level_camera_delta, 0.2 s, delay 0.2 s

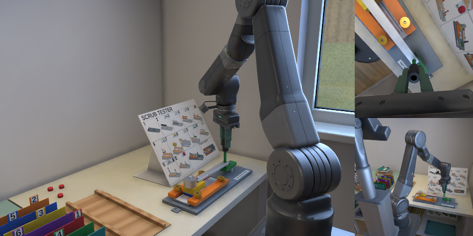R 174 368 1104, 2 100 5, -38 -4 92, 20. Base. Camera 508, 0 24 97, 100 1 0

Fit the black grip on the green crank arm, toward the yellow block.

R501514501500500500480 B500500500
